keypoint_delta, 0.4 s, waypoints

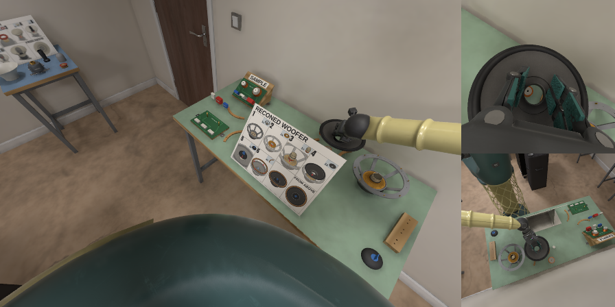R 507 639 600, 32 74 59, 88 0 -48, 44. Base. Camera 805, 0 80 60, 100 0 0

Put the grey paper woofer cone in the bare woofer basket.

R578490401558500479521500462 B500500500
